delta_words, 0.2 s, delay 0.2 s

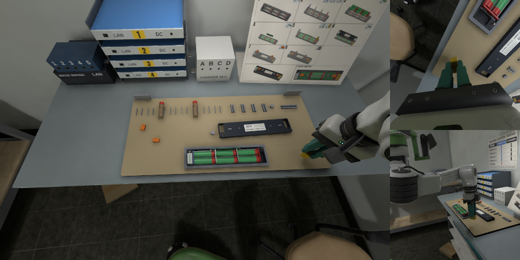R 330 393 119, 0 100 1, -70 0 72, 14. Base. Head 18 65. Camera 471, 0 91 42, 100 0 0

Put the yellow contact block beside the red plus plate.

R left 66 up 8 near 1 tipnear 1 ccw 28 close 4 B500500500
